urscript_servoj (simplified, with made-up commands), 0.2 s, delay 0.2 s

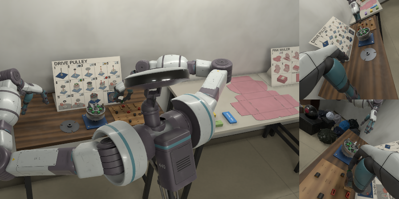R joints 124 68 -107 111 113 -47 -44, 647 -258 105, 3 1 -100, 27 96 2, 0, tips 24 42 134, 28 70 136, 9 54 81. L joints 87 43 -44 88 90 -84 -43, 783 217 153, 0 0 -100, -23 97 0, 119, tips 22 14 152, 30 -129 154, 5 -130 155. Torso joints 424. Camera -622 759 1326, 58 -57 -59, -62 -77 13
right: servoj([2.1605, 1.1880, -1.8599, 1.9296, 1.9671, -0.8198, -0.7760])
right: rq_move(255)
right: set_thumb([0.024, 0.042, 0.134])
right: set_index([0.028, 0.070, 0.136])
right: set_middle([0.009, 0.054, 0.081])
left: servoj([1.5104, 0.7475, -0.7596, 1.5292, 1.5755, -1.4655, -0.7423])
left: rq_move(0)
left: set_thumb([0.022, 0.014, 0.152])
left: set_index([0.030, -0.129, 0.154])
left: set_middle([0.005, -0.130, 0.155])
set_torso([0.424])

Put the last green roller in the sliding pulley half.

right: servoj([2.1934, 1.1120, -1.8428, 1.9429, 1.9723, -0.8356, -0.7565])
right: set_thumb([0.025, 0.048, 0.131])
right: set_index([0.029, 0.065, 0.133])
right: set_middle([0.009, 0.056, 0.079])
left: rq_move(1)
